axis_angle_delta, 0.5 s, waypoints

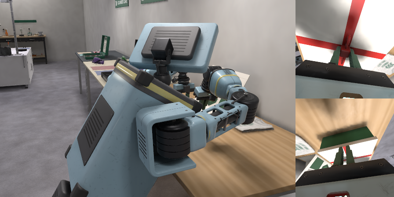R 446 240 970, 0 43 -91, -100 1 0, 10. L 448 436 929, 0 -11 -99, 100 1 0, 27. Base. Camera -239 -954 1404, 31 91 -27, 95 -32 -1

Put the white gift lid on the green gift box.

right position: 0.0 0.0 0.0; gripper: 1.0
left position: 0.0 0.0 -1.1; gripper: 0.1
base: 0.0 0.0 0.0
